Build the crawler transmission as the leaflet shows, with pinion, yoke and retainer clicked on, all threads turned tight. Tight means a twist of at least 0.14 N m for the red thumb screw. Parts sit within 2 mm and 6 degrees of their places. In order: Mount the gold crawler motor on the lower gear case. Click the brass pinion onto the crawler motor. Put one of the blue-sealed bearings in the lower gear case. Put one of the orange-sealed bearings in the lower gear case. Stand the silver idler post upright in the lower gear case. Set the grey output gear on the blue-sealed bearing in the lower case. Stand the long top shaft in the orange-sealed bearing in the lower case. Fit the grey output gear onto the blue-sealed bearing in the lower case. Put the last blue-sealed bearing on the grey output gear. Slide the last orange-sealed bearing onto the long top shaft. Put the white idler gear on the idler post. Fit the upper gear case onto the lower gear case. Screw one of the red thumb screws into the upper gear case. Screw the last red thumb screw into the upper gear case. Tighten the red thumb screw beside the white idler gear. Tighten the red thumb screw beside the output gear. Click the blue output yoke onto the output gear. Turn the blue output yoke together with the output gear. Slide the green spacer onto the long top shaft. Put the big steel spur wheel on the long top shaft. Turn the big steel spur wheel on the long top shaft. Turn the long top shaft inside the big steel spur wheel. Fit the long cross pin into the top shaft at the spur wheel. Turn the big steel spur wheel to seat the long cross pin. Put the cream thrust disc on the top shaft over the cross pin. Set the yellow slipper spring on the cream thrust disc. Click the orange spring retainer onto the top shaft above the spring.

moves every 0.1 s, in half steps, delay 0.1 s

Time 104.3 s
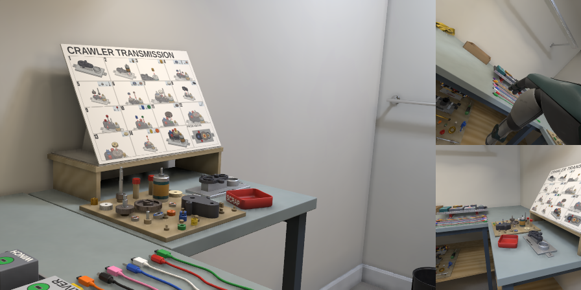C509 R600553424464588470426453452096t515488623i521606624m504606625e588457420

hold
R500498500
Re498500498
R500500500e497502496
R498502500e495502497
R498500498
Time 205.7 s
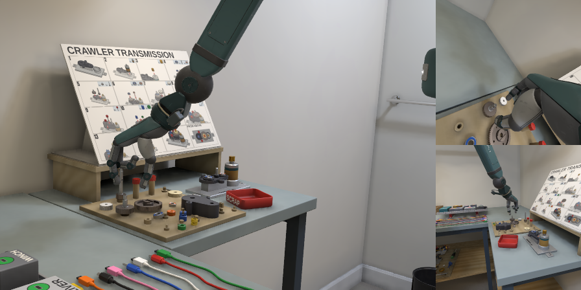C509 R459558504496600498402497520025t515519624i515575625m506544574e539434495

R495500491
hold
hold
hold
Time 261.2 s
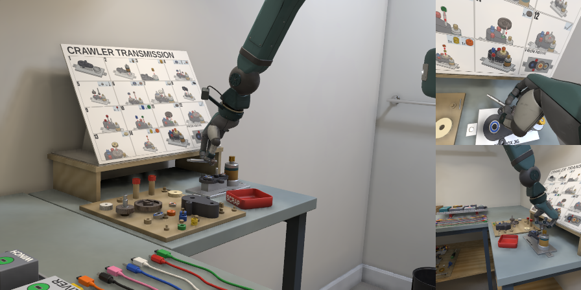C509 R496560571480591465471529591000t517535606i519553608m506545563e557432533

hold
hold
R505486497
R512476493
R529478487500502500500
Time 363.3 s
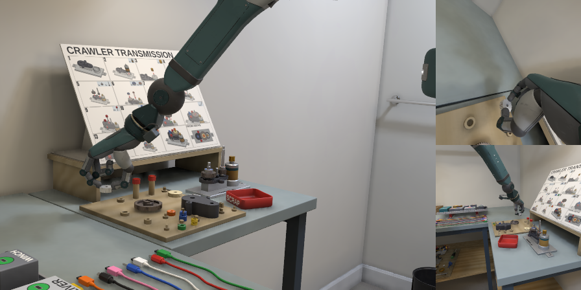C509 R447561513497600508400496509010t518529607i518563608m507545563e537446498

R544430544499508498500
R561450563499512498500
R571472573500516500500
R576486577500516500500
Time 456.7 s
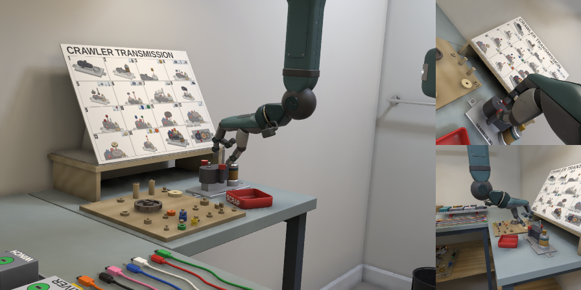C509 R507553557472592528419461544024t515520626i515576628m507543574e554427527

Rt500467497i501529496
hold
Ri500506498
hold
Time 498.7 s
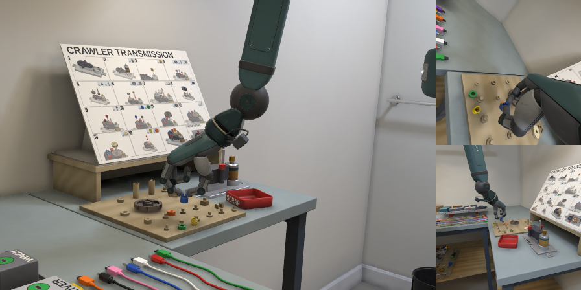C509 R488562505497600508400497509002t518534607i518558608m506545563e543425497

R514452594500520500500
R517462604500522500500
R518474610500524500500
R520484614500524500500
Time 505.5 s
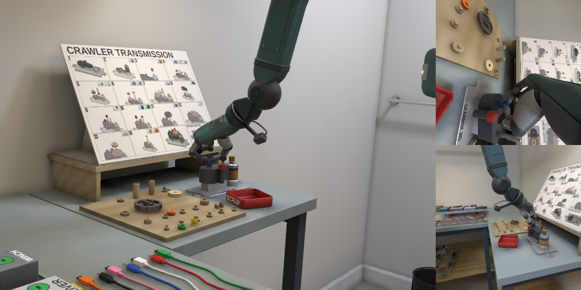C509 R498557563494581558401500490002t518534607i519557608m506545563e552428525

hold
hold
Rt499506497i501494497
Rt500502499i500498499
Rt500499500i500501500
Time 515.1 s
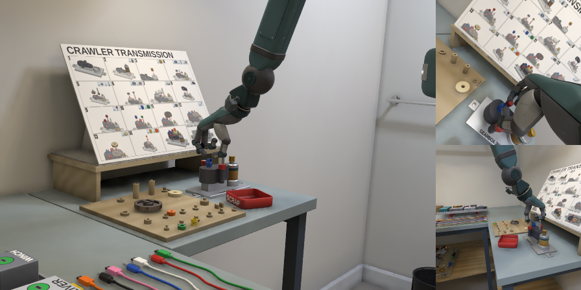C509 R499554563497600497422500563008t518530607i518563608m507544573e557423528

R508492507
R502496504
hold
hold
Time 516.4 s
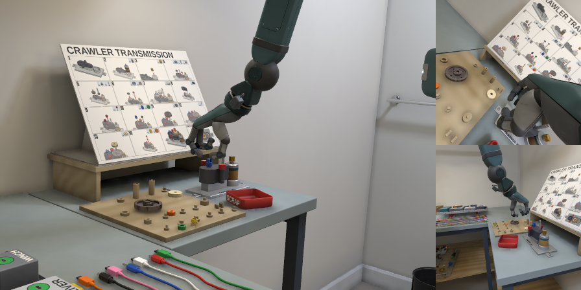C509 R496552536496600496413499549009t518530607i518564608m507544574e552417513

R481506381499478503500
R480508382499478503500
R482516382498476501500
R481526385498478501500
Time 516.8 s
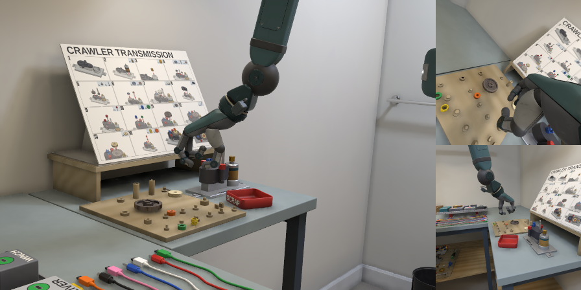C509 R492554513495600495406497535009t518530607i518564608m507544574e547418501

R483536391498478501500
R484542402499480503500
R490540422498486501500
R492532443498490501500
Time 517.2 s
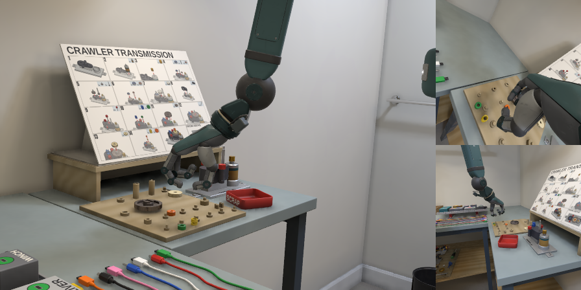C509 R489561492496600494402497520009t518530607i518564608m507544574e542426490

R495522464498494501500
R497514477
R499506489500498500500
R500500496
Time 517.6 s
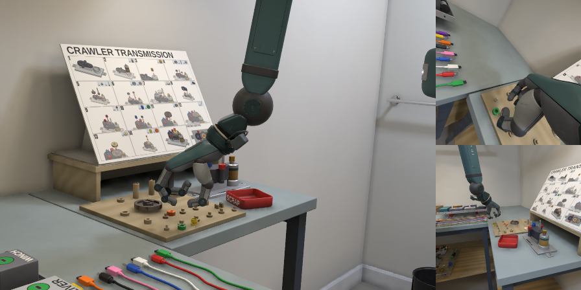C509 R488566486496600493401497516009t518530607i518564608m507544574e540429487

hold
hold
hold
R500514500
R500530500
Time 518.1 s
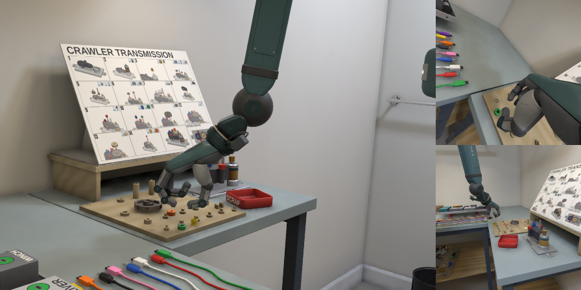C509 R488566485496600493401497516009t518530607i518564608m507544574e540429487

R500540500
R500538500
R500530500
R501520502
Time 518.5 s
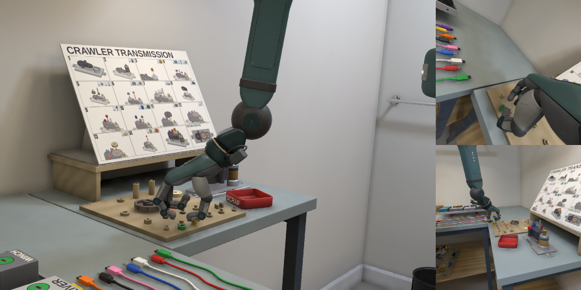C509 R488573485496600493401497516009t518530607i518564608m507544574e538436487

R500510500
hold
hold
hold
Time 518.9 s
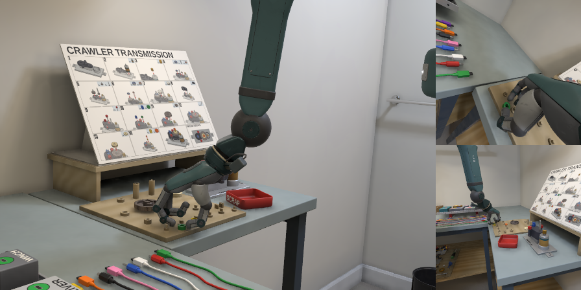C509 R488575485496600493401497516009t518530607i518564608m507544574e537438487

Rt500505500i500495500
hold
Ri500495500
Rt500502500i501495500
Rt500498499i500498499
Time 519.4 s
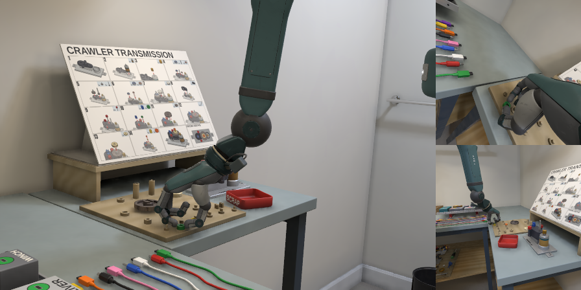C509 R488575485496600493401497516003t518533607i518560608m507544574e537438487

Rt501501498i501497498m500500498
R501496502m500500497
R501484502t501504498i501496498m500500497
R500476500t500505498i501495498m500500497
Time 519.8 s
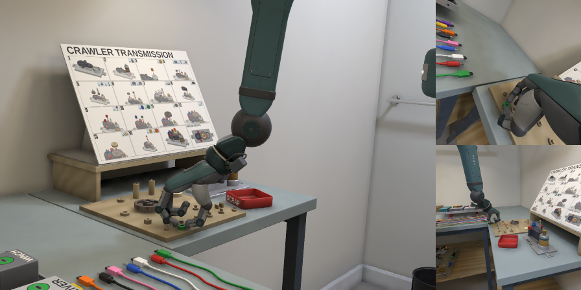C509 R488574485496600493401497516004t518533606i519559608m507544572e538436487

R500472500i501494498m500500497
R500480500t500506497i501494497m500500497
R500490500m500500497
hold
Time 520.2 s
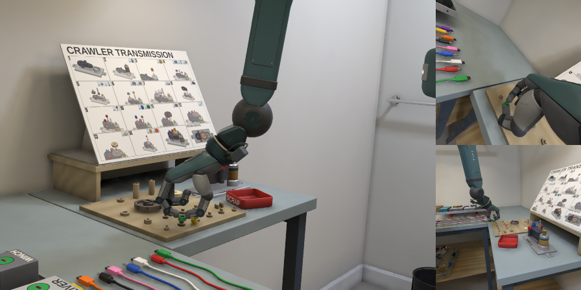C509 R488570486496600493401497516003t518533607i519559608m507544568e539433487

Rm500500497
hold
R501490506500502500500m500500497
R503472519500504500500
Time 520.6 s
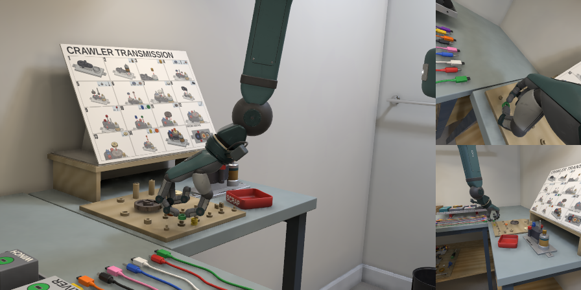C509 R488569486496600493401497516003t518533607i519559608m507544565e539432487

R506448533500508500500
R511428546500510500500m500501499
R513416559500512500500
R515412567500514500500
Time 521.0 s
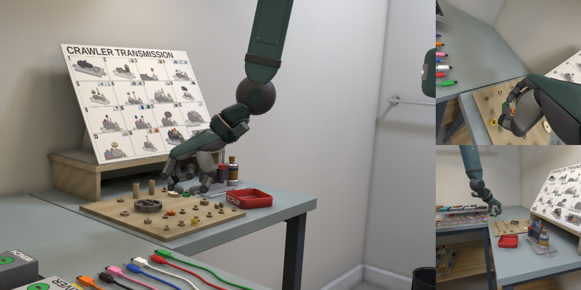C509 R490556494495600493403497523004t518533607i519559608m507545563e545420492

R516422576500518500500
R519436590500520500500
R523454601500522500500
R522470609500524500500
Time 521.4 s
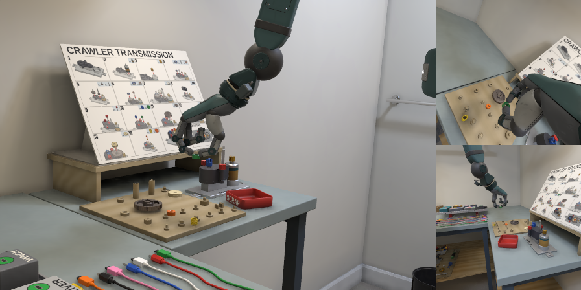C509 R494542512493600494407496536004t518533607i519559608m507545563e554408500

R524484612500524500500
R525494614502524499500
R526500616502524499500
R526502616500524500500
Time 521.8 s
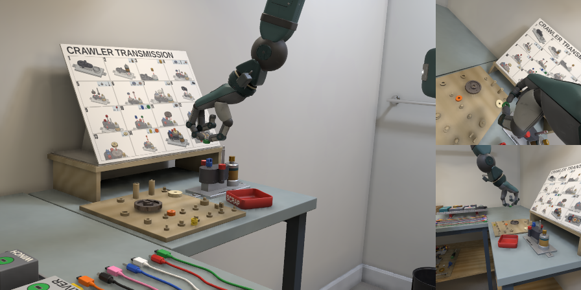C509 R498540534493600495414496552004t518533607i519559608m507545563e558407511

R525504614500524500500
R526510613502522499500
R526516611502520499500
R524522605500520500500
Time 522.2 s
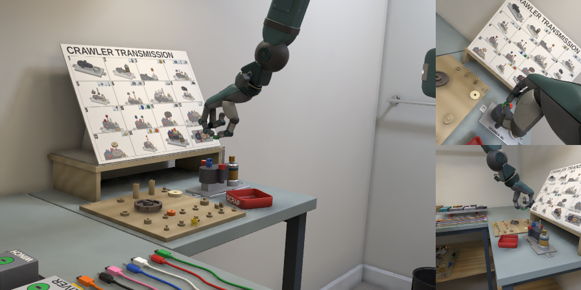C509 R503542556492600496424497565004t518533607i519559608m507545563e562411522

R520522589500516500500
R516520568500512500500
R511514546503508501500
R509508529
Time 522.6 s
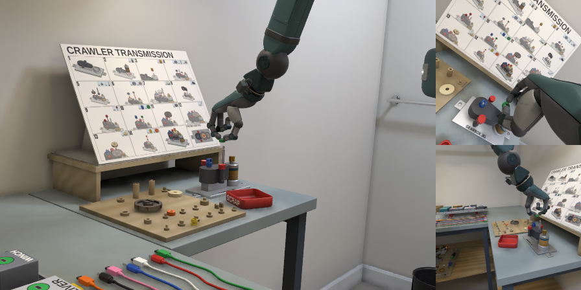C509 R506546571492600497430497572004t518533607i519559608m507545563e563416530

R507506517500502500500
R504502507500502500500
hold
hold
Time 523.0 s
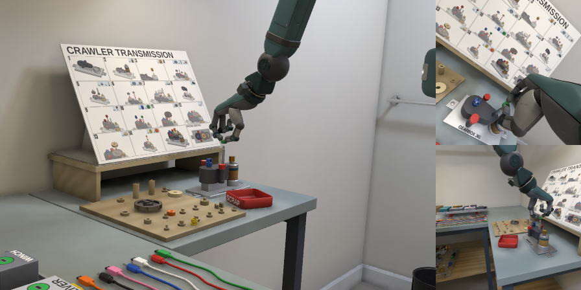C509 R507547573492600497431496572004t518533607i519559608m507545563e564417531

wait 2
R501506502
R500510500
R500512500
R500510500
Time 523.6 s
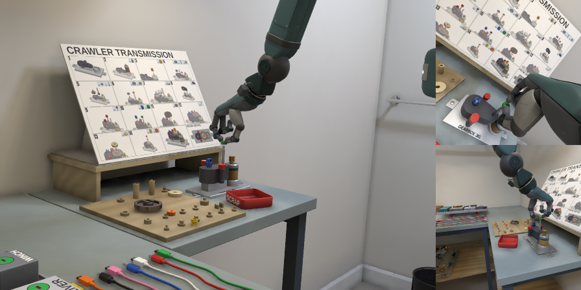C509 R507548573492600497431496572004t518533607i519559608m507545563e563418531

hold
R500502500
hold
hold
R500520500
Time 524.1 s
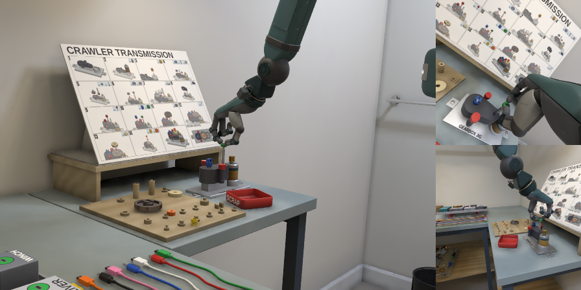C509 R507549573492600497431496572004t518533607i519559608m507545563e563419531

R500538500
R500548500
R500546500
R500536500
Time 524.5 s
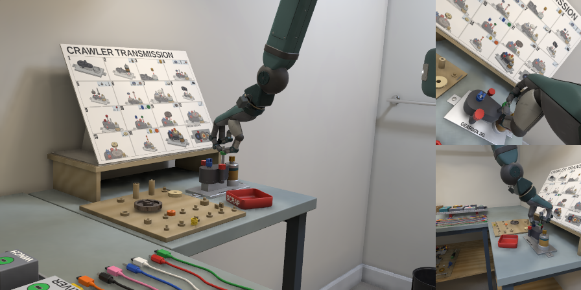C509 R507557573492600497431496572004t518533607i519559608m507545563e560426534

R500524500
hold
hold
hold
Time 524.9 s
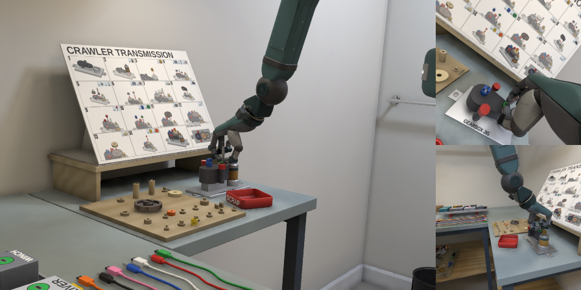C509 R507561573492600497431496572004t518533607i519559608m507545563e559428534

Rt501504498i501495498
Rt500501499i500498499
Rt500499500i500501500
Rt500497500i500504500
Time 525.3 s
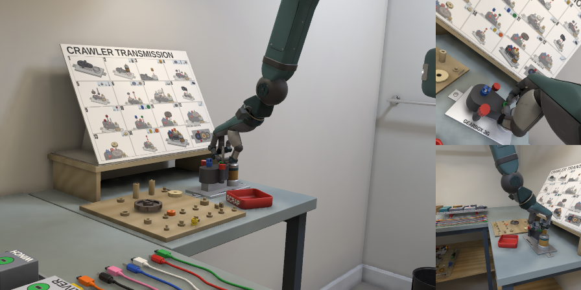C509 R507561573492600497431496572004t518533607i519559608m507545563e559428534

Rt500495502i500505500
Rt499498500i499505500m500499502
Rm500499506
hold
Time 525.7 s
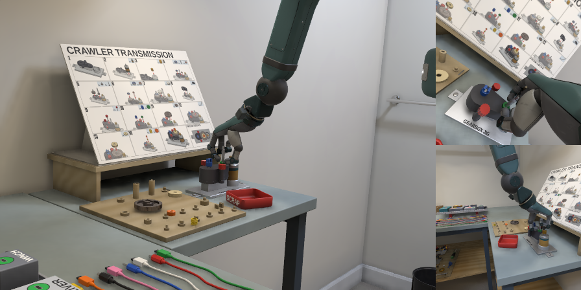C509 R507561573492600497431496572010t517529607i518564608m507544565e559428534

R502498499m500500506
R500488500m499500506
R500474500
R500460500
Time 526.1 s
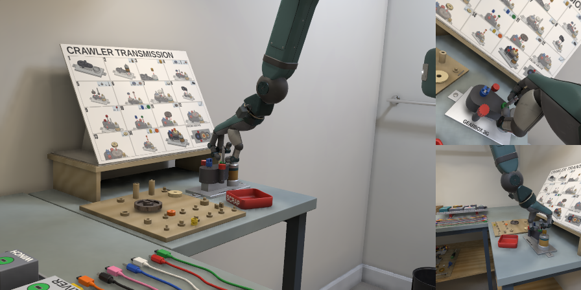C509 R507558573492600497431496572009t517530606i518565608m506544573e560426534

R500452500m500500501
R500458500
R500468500m500500501
R500482500
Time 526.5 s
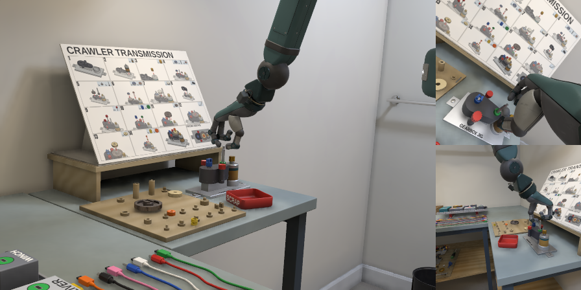C509 R507550573492600497431496572009t517530606i518565608m506544574e563419532

hold
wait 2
Rt500499501i500501502m500500501
Rt501493509i499509511m500501512
Rt501478517i499523517m499513534
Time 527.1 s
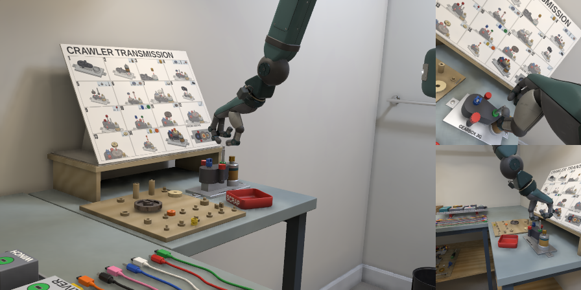C509 R507549573492600497431496572013t517528609i517568613m506543577e563419531

Rt501467516i502535513m499544547
Rt499470508i504528505m501557537
Rt498480500i505513499m500543516
Rt497489498i505506499m501526502
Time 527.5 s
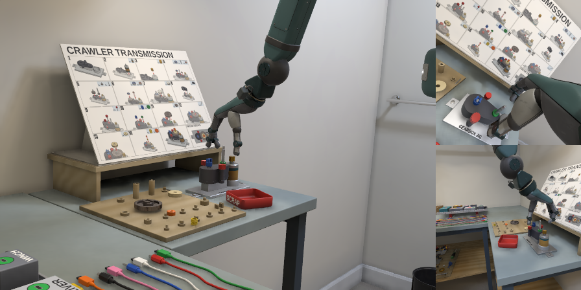C509 R507549573492600497431496572090t517493624i520602625m506595626e563419531

Rm501511499
hold
hold
R489498483500496500500t500511502i500488501m500488500
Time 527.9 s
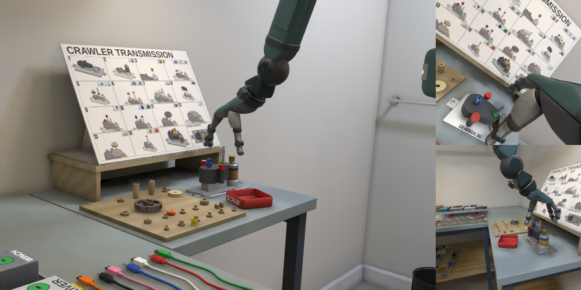C509 R507549573492600497431496572096t515488623i524605625m506606625e563419531

R476498463501490497500t500517502i500488501
R462498441501482497500t500515501i500489500m500488500
R450498424501478497500t500505500i500499500m501500500
R443498415502476499500t500502500i500499500m500497500
